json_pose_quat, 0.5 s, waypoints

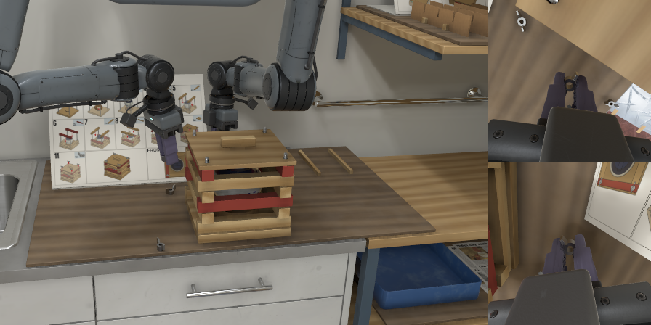R 402 -113 104, -7 6 -100, 90 44 -4, 15. L 214 21 165, 12 -15 -98, -89 -46 -4, 15. Base. Camera -1067 41 680, 91 -14 -38, -14 -99 4
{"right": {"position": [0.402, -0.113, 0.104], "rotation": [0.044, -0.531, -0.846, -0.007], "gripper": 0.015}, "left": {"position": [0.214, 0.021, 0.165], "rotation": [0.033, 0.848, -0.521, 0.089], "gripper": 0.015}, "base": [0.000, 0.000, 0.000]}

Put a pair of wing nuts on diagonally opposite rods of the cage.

{"right": {"position": [0.368, -0.156, 0.169], "rotation": [0.028, -0.790, -0.612, -0.036], "gripper": 0.000}, "left": {"position": [0.152, -0.035, 0.236], "rotation": [0.018, 0.974, -0.209, 0.084], "gripper": 0.000}}
